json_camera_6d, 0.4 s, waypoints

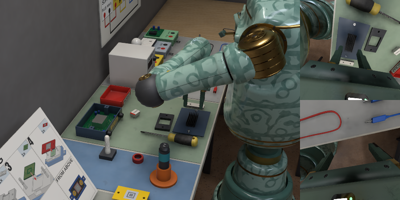R 381 -148 1911, -1 85 52, 27 -50 82, 110. L 152 14 1546, -1 85 52, -97 -14 22, 44. Base. Camera 900, 1 -85 -52
{"right": {"position": [0.381, -0.148, 1.911], "rotation": [-0.962, -0.148, 0.229, 0.272, -0.501, 0.822], "gripper": 0.110}, "left": {"position": [0.152, 0.014, 1.546], "rotation": [-0.260, 0.504, -0.824, -0.965, -0.144, 0.217], "gripper": 0.044}, "base": [0.000, 0.000, 0.000]}

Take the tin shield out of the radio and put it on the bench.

{"right": {"position": [0.380, -0.147, 1.911], "rotation": [-0.962, -0.148, 0.229, 0.272, -0.502, 0.821], "gripper": 0.110}, "left": {"position": [0.152, 0.011, 1.544], "rotation": [-0.268, 0.503, -0.822, -0.963, -0.150, 0.223], "gripper": 0.044}, "base": [0.000, 0.000, 0.000]}
